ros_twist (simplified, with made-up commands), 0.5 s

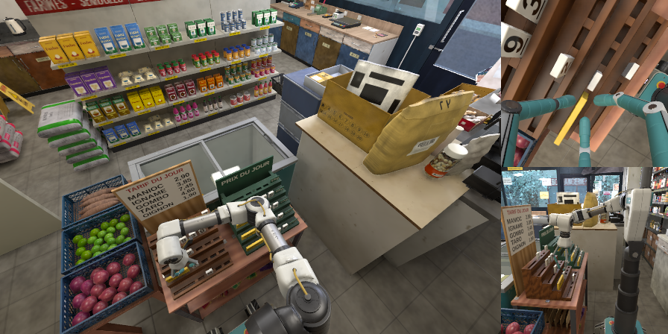R 439 77 157, 12 0 -99, -99 0 -12, 29, tips 0 -21 200, 18 11 200, -17 11 200. Base. Camera 46 -46 1186, 56 -33 -76, -51 -86 0

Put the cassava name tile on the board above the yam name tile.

twist: {linear: {x: 0.002, y: 0.065, z: -0.108}, angular: {x: 0.00, y: -0.02, z: 0.00}}
gripper: {position: 0.029}
thumb: {thumb_x: 0.000, thumb_y: 0.000, thumb_z: 0.000}
index: {index_x: 0.000, index_y: 0.000, index_z: 0.000}
middle: {middle_x: 0.000, middle_y: 0.000, middle_z: 0.000}
cmd_vel: {linear: {x: 0.000, y: 0.000}, angular: {z: 0.000}}
